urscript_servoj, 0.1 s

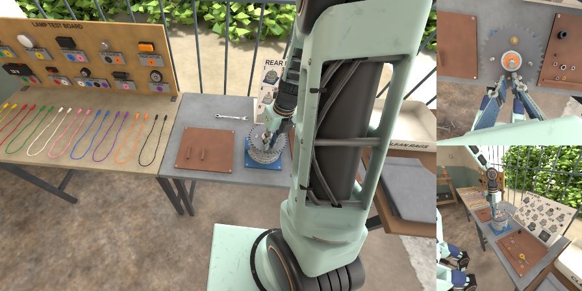R joints -23 25 -27 123 19 36 -41, 423 -6 131, 0 1 -100, 38 -92 -1, 15. Torso joints 414. Base. Camera -8 143 711, 57 6 -82, 11 -99 0
servoj([-0.3952, 0.4292, -0.4767, 2.1534, 0.3390, 0.6311, -0.7135])
rq_move(227)
set_torso([0.414])
set_base([0.000, 0.000, 0.0000])

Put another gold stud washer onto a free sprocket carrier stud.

rq_move(200)
set_base([0.000, 0.000, 0.0001])
